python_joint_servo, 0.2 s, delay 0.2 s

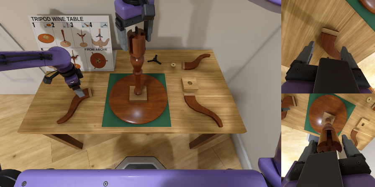R joints 142 0 52 70 119 103 164, 499 16 357, 0 0 -100, 53 -85 0, 79. L joints 126 46 28 99 -49 -65 -14, 510 314 68, 0 0 -100, -90 -43 0, 80. Torso joints 580. Base. Head 0 58. Camera 119 1 639, 53 0 -85, 0 -100 0
right.servo_j([2.475, 0.003, 0.910, 1.223, 2.069, 1.790, 2.860])
right.gripper.move(0.079)
left.servo_j([2.202, 0.794, 0.496, 1.730, -0.853, -1.131, -0.250])
left.gripper.move(0.080)
torso.move(0.580)
base.move(0.000, 0.000, 0.000)
head.move(0.001, 1.011)

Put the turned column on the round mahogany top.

right.servo_j([2.453, 0.020, 0.945, 1.224, 2.022, 1.805, 2.550])
